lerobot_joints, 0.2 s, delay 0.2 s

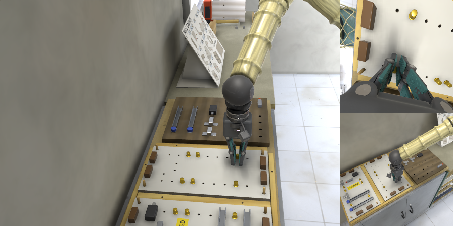R joints 133 27 46 113 -58 -61 -20, 664 -74 52, 0 0 -100, 99 -14 0, 10. Torso joints 545. Base. Camera 770 837 777, 8 -85 -52, -100 -4 -9
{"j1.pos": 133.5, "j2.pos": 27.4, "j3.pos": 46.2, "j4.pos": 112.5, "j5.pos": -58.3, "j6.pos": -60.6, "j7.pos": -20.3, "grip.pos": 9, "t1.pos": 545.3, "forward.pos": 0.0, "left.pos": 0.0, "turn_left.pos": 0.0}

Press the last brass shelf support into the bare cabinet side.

{"j1.pos": 133.5, "j2.pos": 27.4, "j3.pos": 46.3, "j4.pos": 112.4, "j5.pos": -58.1, "j6.pos": -60.8, "j7.pos": -20.5, "grip.pos": 23, "t1.pos": 546.0, "forward.pos": 0.1, "left.pos": 0.0, "turn_left.pos": 0.0}
